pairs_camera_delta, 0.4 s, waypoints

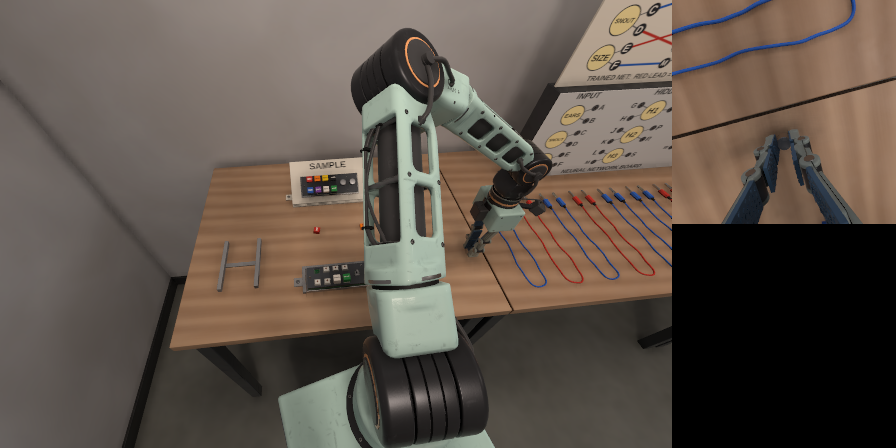R 366 61 779, -1 64 77, 11 76 -64, 16. Base. Camera 666, 0 -64 -77

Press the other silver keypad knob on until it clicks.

position x=-55 y=-21 z=-46 rotation rx=+0.0 ry=-0.3 rz=-0.5 grip=-7 | base forward=+0 left=+0 turn_left=+0.0
